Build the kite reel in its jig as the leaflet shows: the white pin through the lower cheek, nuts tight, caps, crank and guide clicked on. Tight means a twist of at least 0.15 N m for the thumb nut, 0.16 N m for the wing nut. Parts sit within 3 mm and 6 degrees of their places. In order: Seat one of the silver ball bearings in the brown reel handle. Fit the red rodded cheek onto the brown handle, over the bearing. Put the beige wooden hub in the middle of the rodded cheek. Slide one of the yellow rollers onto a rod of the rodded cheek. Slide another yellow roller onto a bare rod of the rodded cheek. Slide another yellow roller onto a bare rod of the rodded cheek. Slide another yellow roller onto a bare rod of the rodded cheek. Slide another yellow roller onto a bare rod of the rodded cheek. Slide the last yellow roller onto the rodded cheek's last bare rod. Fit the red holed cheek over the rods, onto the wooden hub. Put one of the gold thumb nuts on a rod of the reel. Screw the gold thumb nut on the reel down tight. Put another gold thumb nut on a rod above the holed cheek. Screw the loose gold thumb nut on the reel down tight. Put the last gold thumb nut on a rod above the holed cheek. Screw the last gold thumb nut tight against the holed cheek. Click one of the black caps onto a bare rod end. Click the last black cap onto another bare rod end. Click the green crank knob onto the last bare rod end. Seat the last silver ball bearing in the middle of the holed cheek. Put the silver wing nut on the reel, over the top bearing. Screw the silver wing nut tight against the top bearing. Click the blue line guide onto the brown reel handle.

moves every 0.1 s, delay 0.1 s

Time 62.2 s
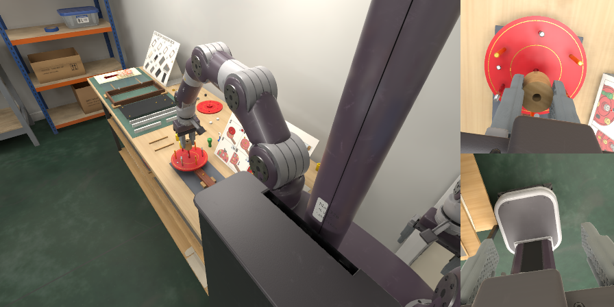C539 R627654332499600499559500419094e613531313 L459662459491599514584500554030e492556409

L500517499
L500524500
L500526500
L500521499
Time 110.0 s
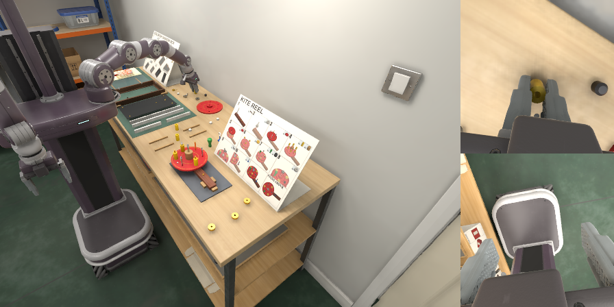C539 R345667406499600500419499442094e326545420 L447686637517595526583500444016e406596570

hold
L500489499
L500477497
L501465488500502500500
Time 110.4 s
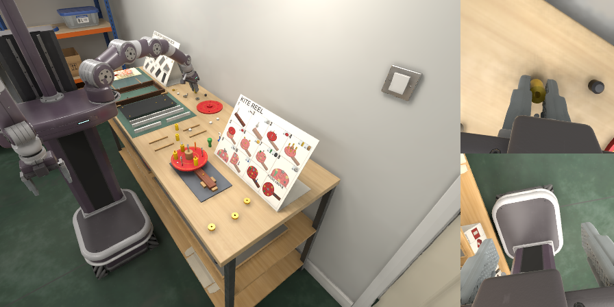C539 R345667406499600500419499442094e326545420 L447681636518595526583500444016e406592569

R499500499 L503460476500505500500
L506468458499508500500
L509482443499510501500
L510490437499511501500
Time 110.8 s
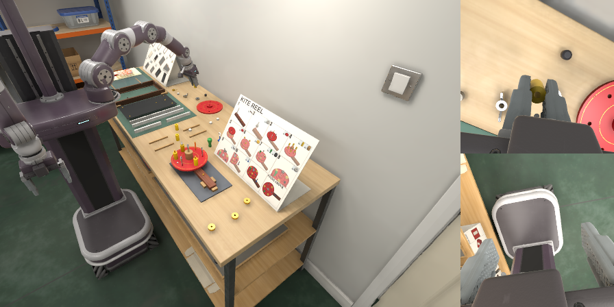C539 R345668406499600500419499442094e326545420 L450669620520595525577500436016e406572560

L510492436499512501500
L509492435499514500500
L509491435499515500500
L509491435499515500500
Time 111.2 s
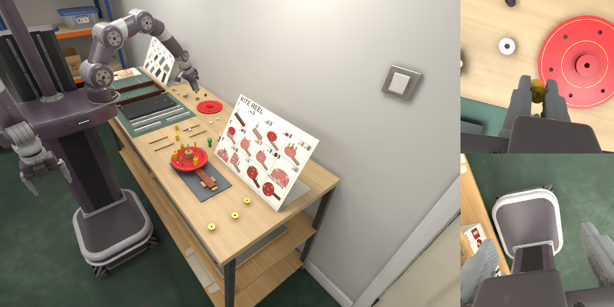C539 R345668406499600500419499442094e326545420 L454665593525595521563501422016e407559546

L510492435499515500500
L510492435499516500500
L510492435499516501500
L509492435499517500500
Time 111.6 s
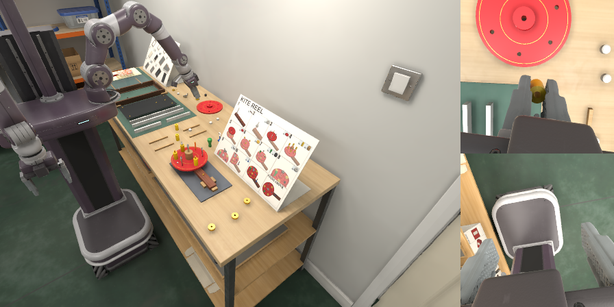C539 R345668406499600500419499442094e326545420 L459662565528595515544501410016e408551532

L509492435498517500500
L509491435498517500500
L510491435499517500500
L510491435499517500500
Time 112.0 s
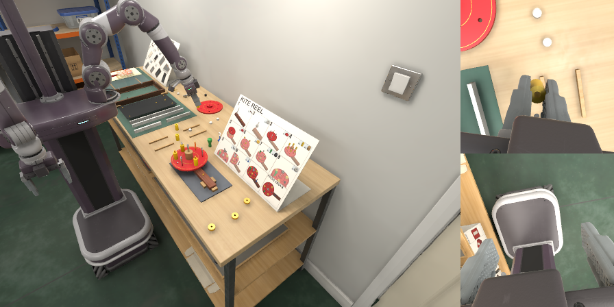C539 R345668406499600500419499442094e326545420 L463659537531595507520501402016e408547519

L509491435499516500500
L509491435499516500500
L509491434499516500500
L509491434499515500500
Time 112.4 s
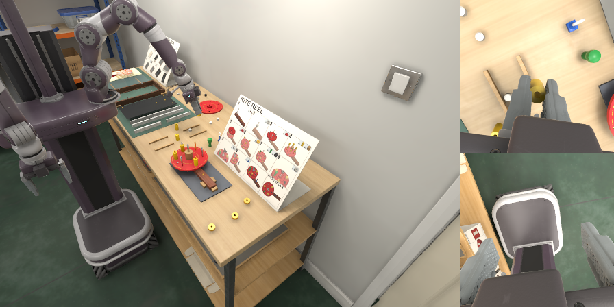C539 R345668405499600500419499442094e326545420 L467656513531595501500501400016e408544510

L509490435499515500500
L509490434498514500500
L508491434498513500500
L508491435499512500500
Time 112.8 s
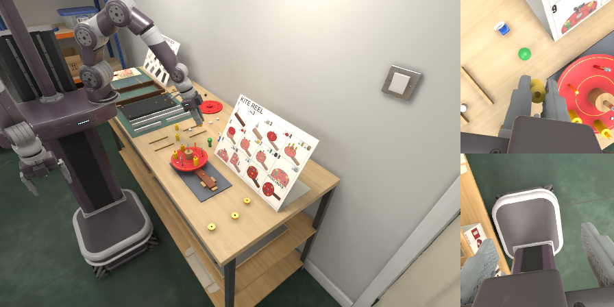C539 R345668405499600500419499442094e326545420 L472652482530595493477500403016e410544495

L507493438499511500500
L505503451499509499500
L503513466499506499500
L502516482
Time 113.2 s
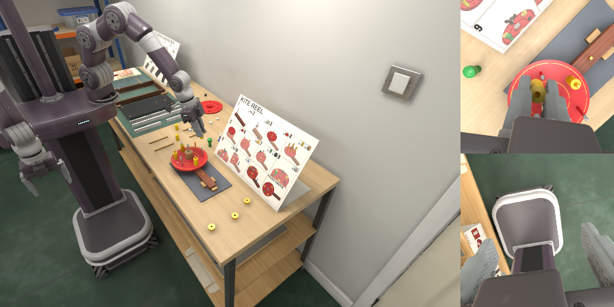C539 R345668405499600501419500442094e326545420 L475654461529595490465501406016e413548485

L500514494
L499508500499501500500
hold
hold
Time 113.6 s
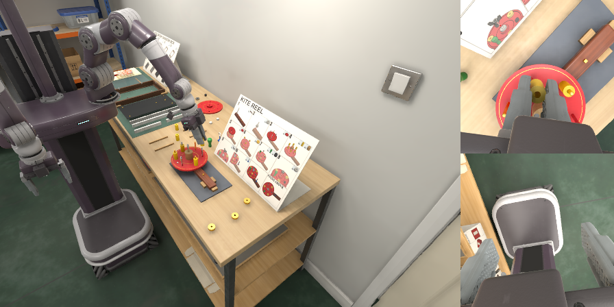C539 R345668405499600501419499442094e326545420 L475658460529595488464500407016e415551484

hold
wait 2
L498499501
hold
hold
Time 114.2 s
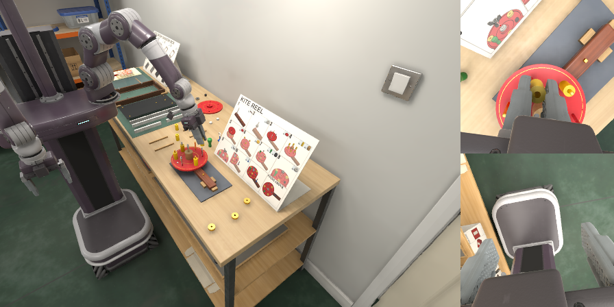C539 R345668405499600501419500442094e326545420 L475658460529595488464500407016e415551484

hold
L497503502
L496507505
L496508504
L498506501
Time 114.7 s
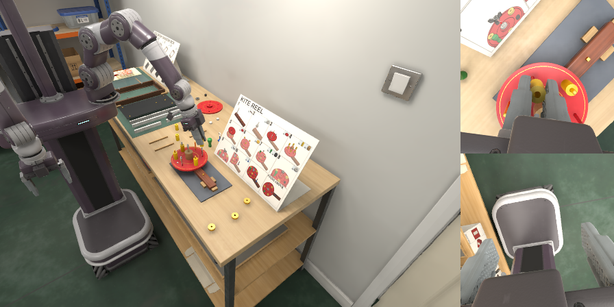C539 R345668405499600501419500442094e326545420 L474660461529595488464500407016e416552484

L499507500
L499509500
L499510501500500499500
L499508501
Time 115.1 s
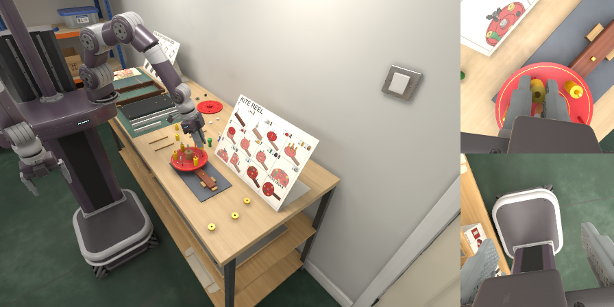C539 R345668405499600501419500442094e326545420 L474664461529595488464500407016e417554483

L499504500
hold
hold
hold
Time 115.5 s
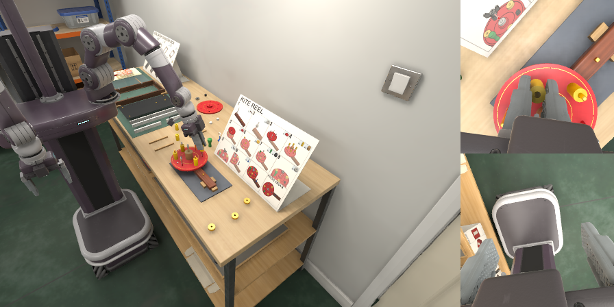C539 R345668405499600501419500442094e326545420 L474666461529595488464500407016e418555483

L498504500
L498510500
L499515501
L499516501
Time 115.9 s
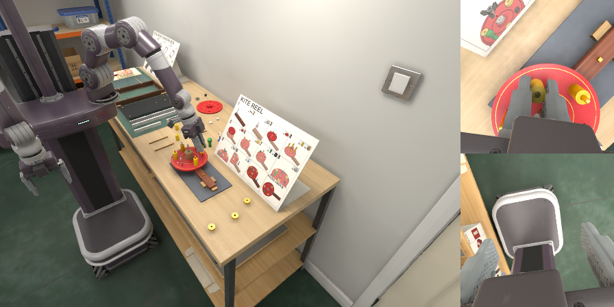C539 R345668405499600501419500442094e326545420 L474669461529595489464500407016e419557482

L499513500
L499507500
L499503500
hold
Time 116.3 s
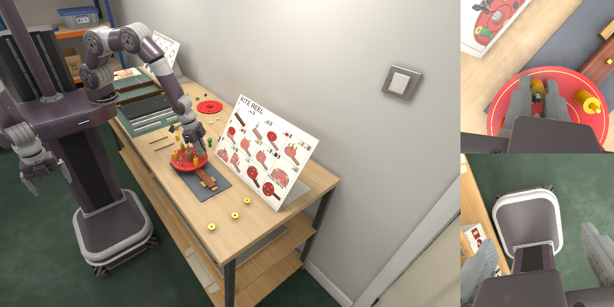C539 R345668405499600501419500442094e326545420 L474675461529595488464500407016e421561481

hold
L498498501500500500514
L499498501500500500511
L499499500
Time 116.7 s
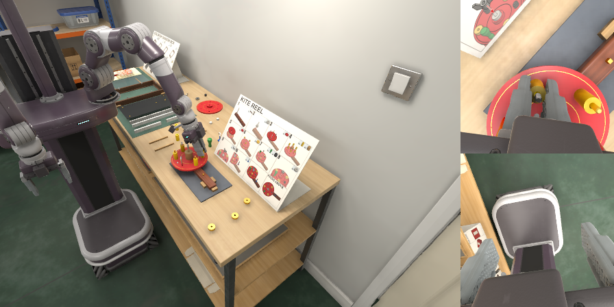C539 R345668405499600501419500442094e326545420 L474675461529595488464500407027e421561481

L499499500
hold
hold
L499490500
L499479500
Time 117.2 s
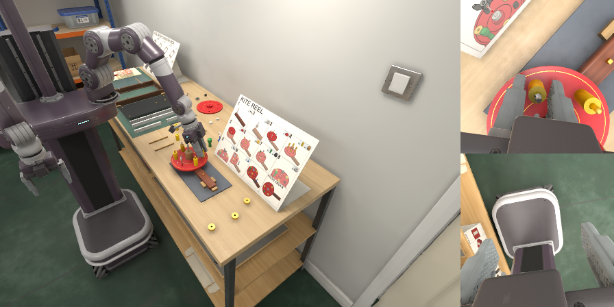C539 R345668405499600501419499442094e326545420 L474674461529595488464500407027e421560482

L498464500
L497453503500499501500
L491456514501496502500
L484468526501492503500
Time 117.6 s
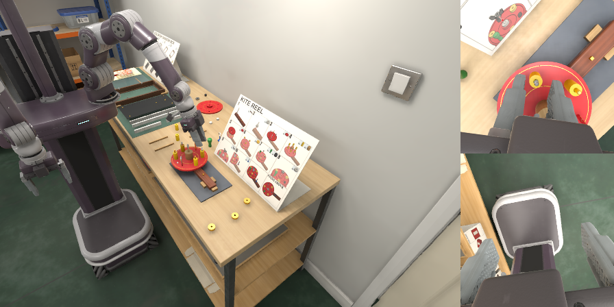C539 R345668405499600501419499442094e326545420 L473658462529595489465500406027e415552484

L478488539501488505500
L473506548502485506507
L470515552502483507500
L469516552501481508500
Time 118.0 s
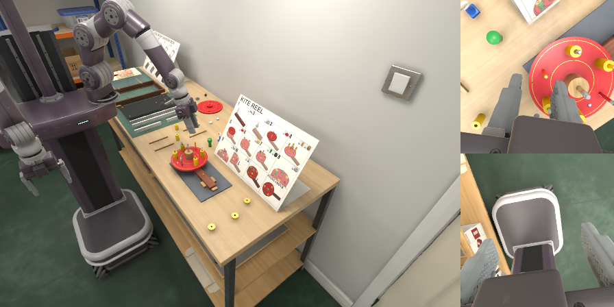C539 R345668405499600501419500442094e326545420 L462656482523597496486499401034e408544493

L468515552501480508500
L468515552501480508500
L468515552500480508500
L468515552500480508500
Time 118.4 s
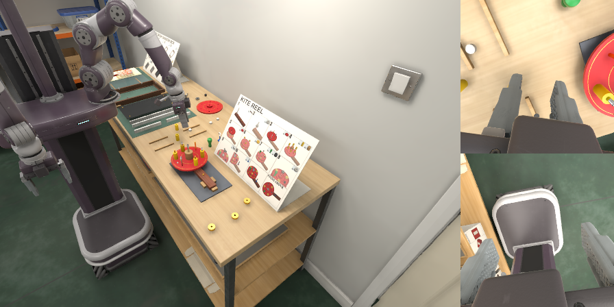C539 R345668405499600501419500442094e326545420 L449663504512599501516499401034e408544504

L468515551500482507500
L469514549499484506500
L474514542499487505500
L479514533500490504500
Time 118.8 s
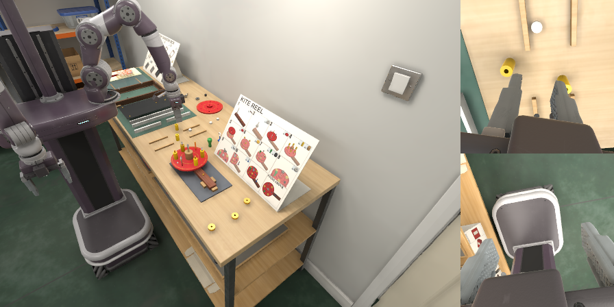C539 R345668406499600501419500442094e326545420 L436669524503600499538498408034e409547517

L486513520501494503500
L493511509501497502500
L497506503
hold
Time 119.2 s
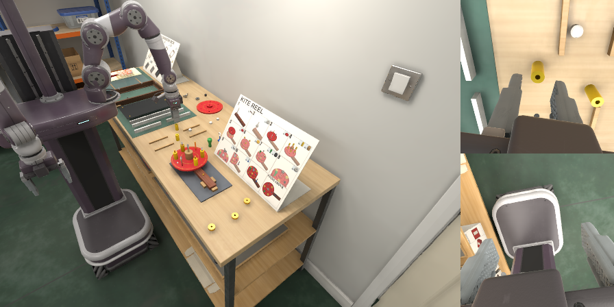C539 R345668406499600501419500442094e326545420 L433674530500600500544500410034e411551521

hold
L498506498
L498513498500499499500
L498519498
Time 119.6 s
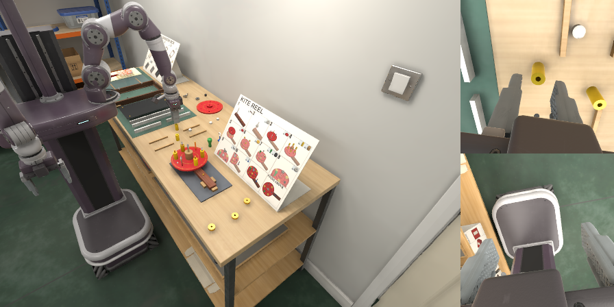C539 R345668406499600501419500442094e326545420 L433677529500600500544500410034e413553521

L498522499
L499518499
L499510500
L499504500
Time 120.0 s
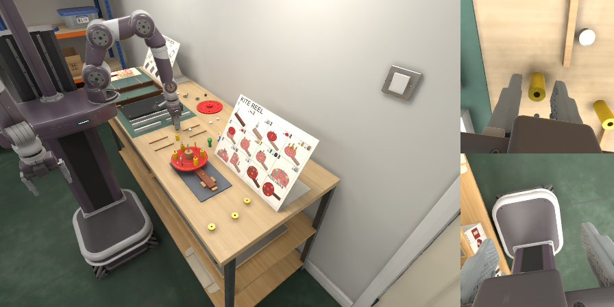C539 R345668406499600501419499442094e326545420 L433685529500600500545500410034e417559523

hold
hold
L499499500500500500466
hold
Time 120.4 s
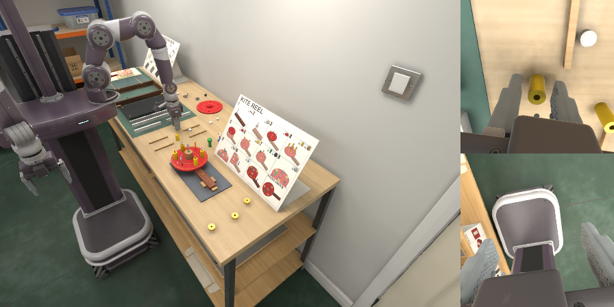C539 R345668405499600501419500442094e326545420 L433685529500600500545500410034e417560523

hold
hold
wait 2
L499490500
L499478499
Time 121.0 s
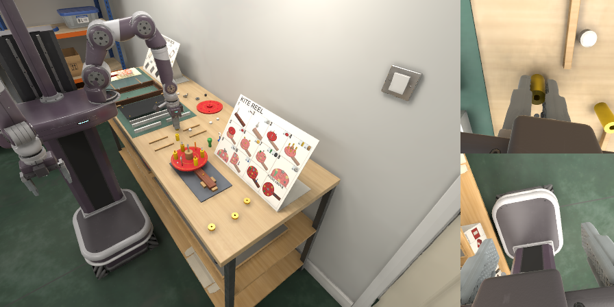C539 R345668406499600501419499442094e326545420 L433685529500600500545500410016e417560523

L503465493500503500500
L508457484500506500500
L517465468500510501500
L525477454499514501500
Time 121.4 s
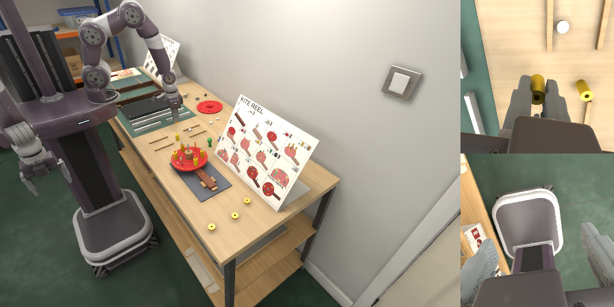C539 R345668406499600500419499442094e326545420 L435670524501600501539500408016e410549518

L530484448499517500500
L530485447499519500500
L530484447499520500500
L529484447498519499500
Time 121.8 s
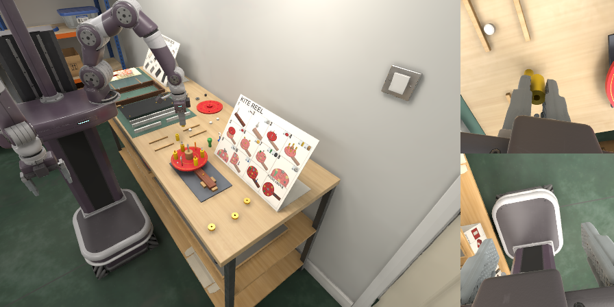C539 R345668405499600500419499442094e326545420 L450662500500600502511502401016e412546501

L529485447498518499500
L528485448499517500500
L524489455499514500500
L519494464499510499500
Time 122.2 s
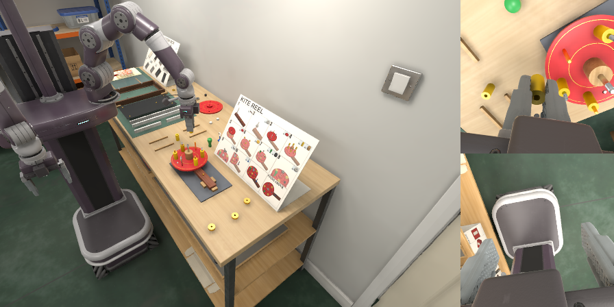C539 R345668405499600500419499442094e326545420 L461657480500600501488501401016e415547492

L512501477499506499500
L505506490499503500500
L501506497499502500500
hold
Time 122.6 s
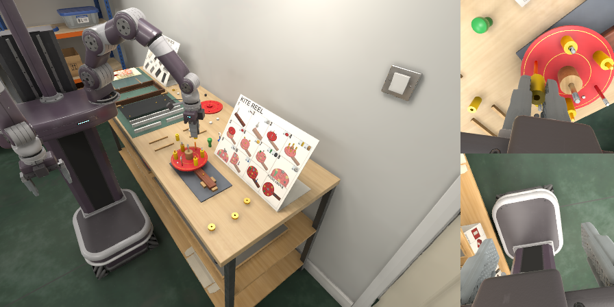C539 R345668405499600501419500442094e326545420 L466658472500600500481500402016e418551487

hold
hold
L496504502
L494508503
L495508502
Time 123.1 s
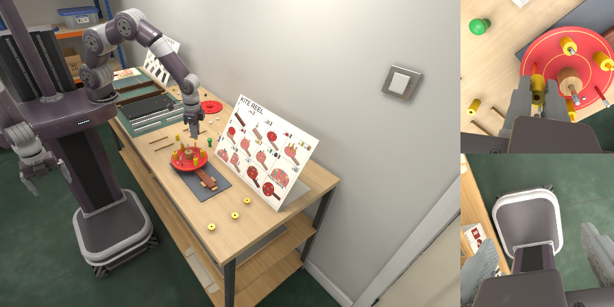C539 R345668405499600501419500442094e326545420 L465660473500600500480500402016e419552487

L497506501
L498509500
L499511500
L499507500
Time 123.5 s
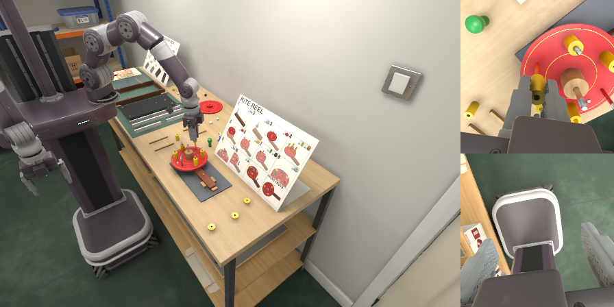C539 R345668405499600501419500442094e326545420 L465664473500600500480500402016e421555486

hold
hold
hold
L499505501
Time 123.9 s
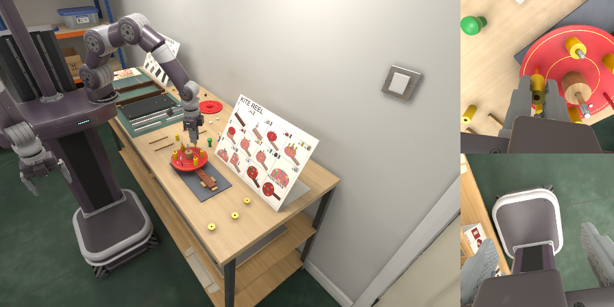C539 R345668405499600501419500442094e326545420 L465666473500600500480500402016e421555486

L499511500
L499516500
L499518500
L499514501
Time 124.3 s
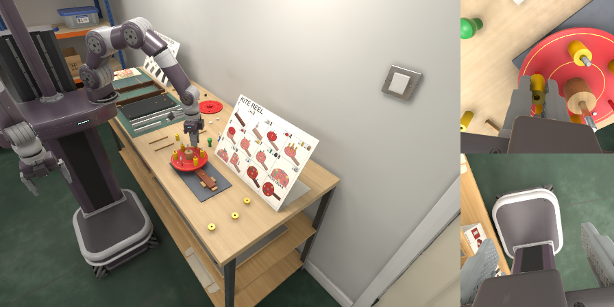C539 R345668405499600501419500442094e326545420 L465671473500600500480500402016e423558485

L499508500
L498503500
hold
hold
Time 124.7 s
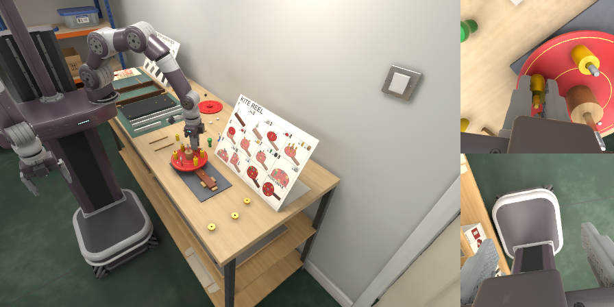C539 R345668405499600501419500442094e326545420 L465675473500600500480500402016e425561485

L499499500500500500515
L499499500500500500511
hold
hold
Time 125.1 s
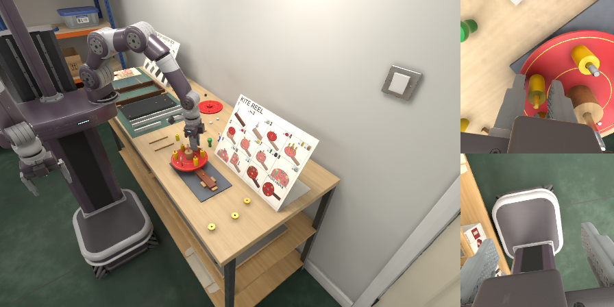C539 R345668405499600501419499442094e326545420 L465675473500600500480500402027e425561485

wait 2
L499490501
L499479501
L498465501500499499500
L494457504500498500500
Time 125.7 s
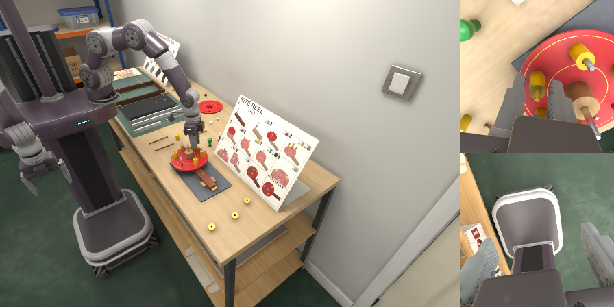C539 R345668405499600501419499442094e326545420 L465671473501600500480500402027e423558486

L483471519500495500500
L472493534500492501507
L466508542500490501500
L464515544501488501500
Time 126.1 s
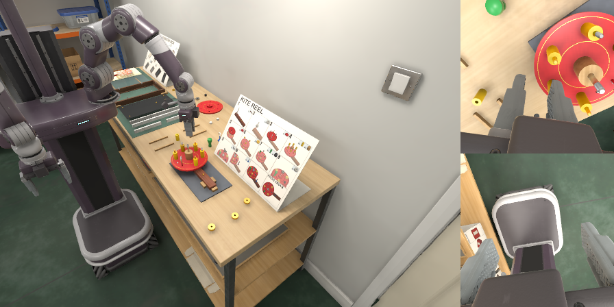C539 R345668405499600501419500442094e326545420 L458660481501600499487499401035e415548491

L464518544501488501500
L465518541501489500500
L470517535501491500500
L477516527501494500500
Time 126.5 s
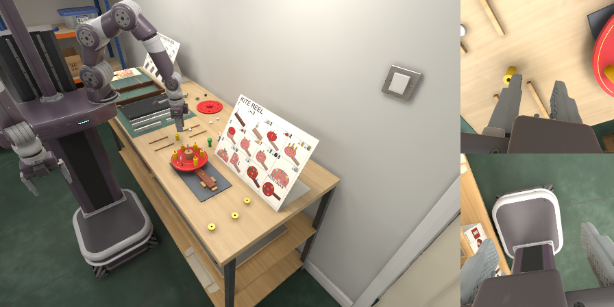C539 R345668405499600501419500442094e326545420 L444667499501600499504499400034e412547501

L485514517501496501500
L492512508
hold
hold
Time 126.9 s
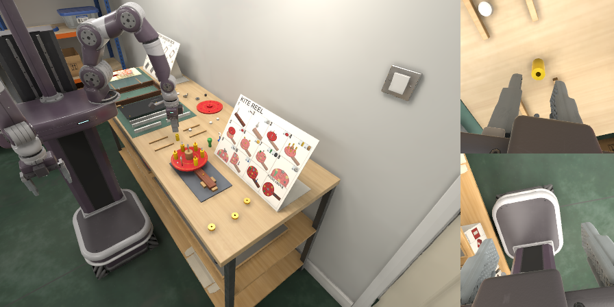C539 R345668406499600501419500442094e326545420 L437674507500600500511500401034e414551505

L498499500
hold
hold
hold
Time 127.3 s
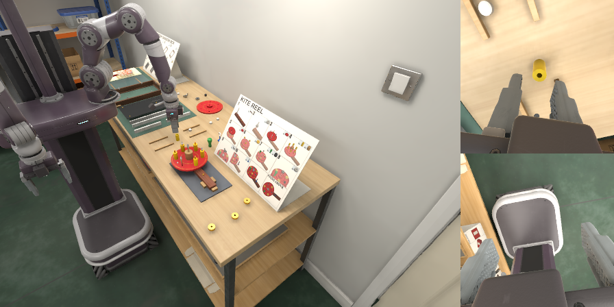C539 R345668405499600501419500442094e326545420 L437674507500600500511500401034e414551505

L500506499
L501513499
L500519499
L500522499
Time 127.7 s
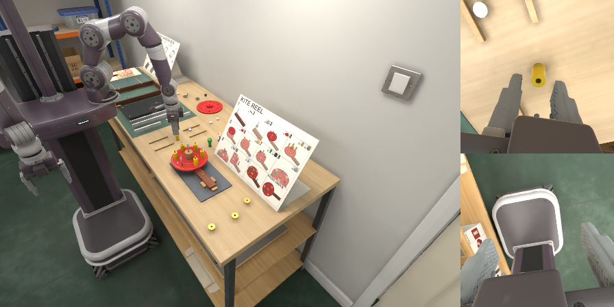C539 R345668405499600501419500442094e326545420 L437680506500600500511500401034e417555505

L500518499
L499511500
L499504500
hold
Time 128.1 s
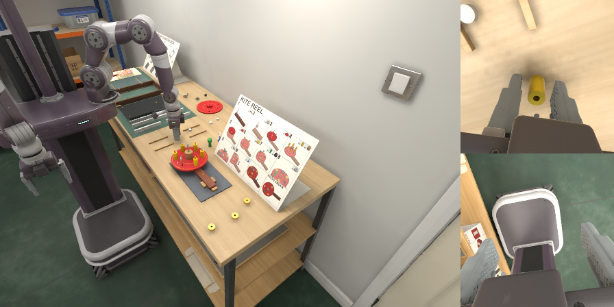C539 R345668405499600501419499442094e326545420 L438686506500600500511500401034e421560505

hold
L499499500500500499466
hold
hold
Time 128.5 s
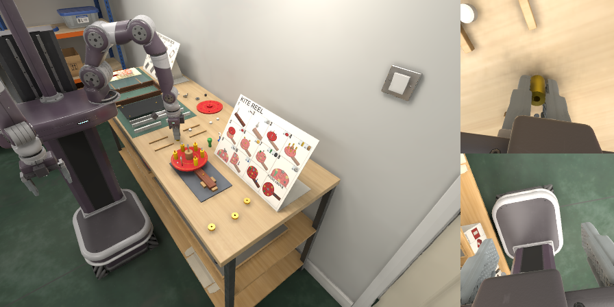C539 R345668405499600501419499442094e326545420 L438686506501600500511500401017e421560505

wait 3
L498489500
L499477500
L500462497500502500500
L501451490500504500500
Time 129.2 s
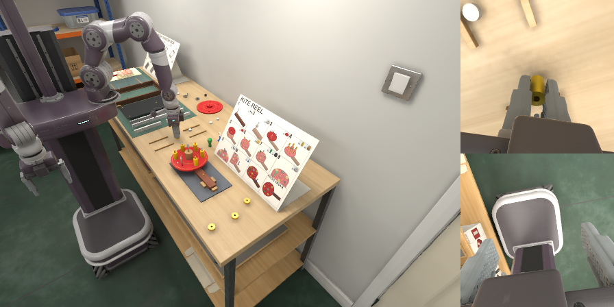C539 R345668405499600501419499442094e326545420 L438679506501600500511500401016e415552505

L505454474500508501500
L510464458499513501500
L514477447499516501500
L516486442499517500500
